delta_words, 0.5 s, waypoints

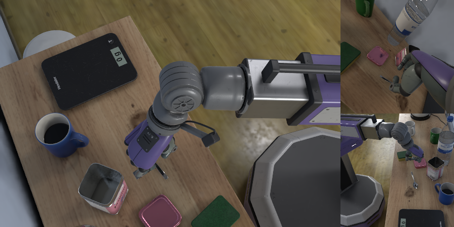R -31 741 234, 15 98 13, -76 20 -62, 6, tips 17 29 104, 18 63 104, 6 36 86, -9 31 78, -19 32 70. Camera 851, -1 91 42, 100 1 0

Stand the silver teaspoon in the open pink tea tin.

R left 1 down 71 away 15 tipaway 1 tipright 1t500501501i500502500m500499501r500500500l501500501
